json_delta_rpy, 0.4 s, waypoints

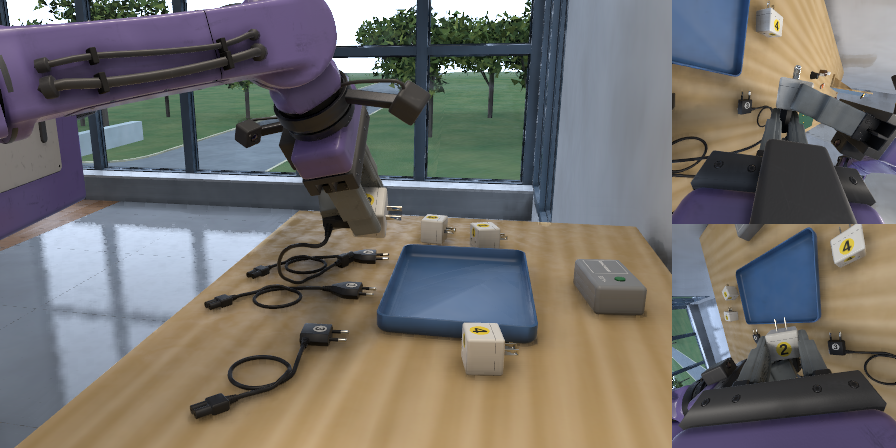R 572 -109 144, 30 53 -79, -6 -82 -57, 39. L 537 -93 132, 20 -81 -55, -6 -57 82, 12. Camera 603 -741 302, -10 96 -27, 100 10 -2

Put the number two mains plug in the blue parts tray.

{"right": {"position": {"x": 8.6, "y": -3.9, "z": 3.6}, "rotation": {"roll": -0.2, "pitch": -2.4, "yaw": -1.3}, "grip": 0.31}, "left": {"position": {"x": -24.0, "y": -1.0, "z": -4.2}, "rotation": {"roll": 0.5, "pitch": 1.0, "yaw": -1.6}, "grip": 0.00}}
